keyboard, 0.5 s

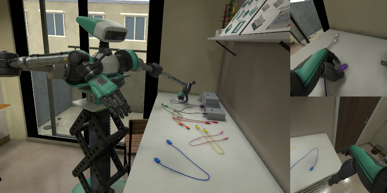R -83 247 676, 37 88 29, 61 1 -79, 96, tips 15 -12 123, 21 106 124, 4 106 125, -13 107 122, -28 104 102. L 408 546 1757, 38 87 31, 64 -1 -77, 18, tips 15 -23 125, 15 -70 125, 6 -43 74, -10 -40 66, -21 -39 60. Base. Camera 568, 2 29 96, 100 -5 0

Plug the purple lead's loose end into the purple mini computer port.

L> d5 f10 w3 x1
